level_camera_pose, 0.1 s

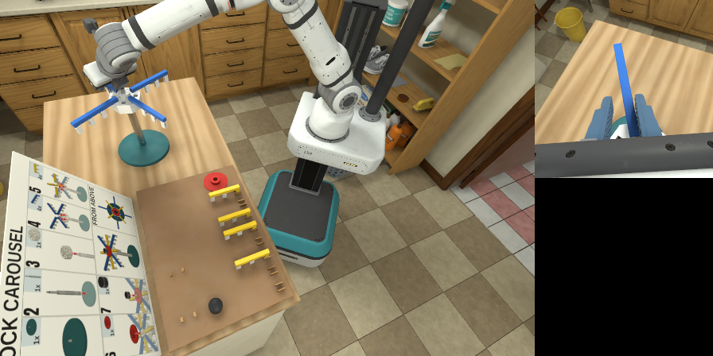R -399 495 671, -52 74 42, 63 0 78, 26. Base. Camera 1605, 7 80 60, 100 -9 0
R400624418448574542563500578026 B500500500

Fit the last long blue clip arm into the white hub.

R397624413447574541561500579037
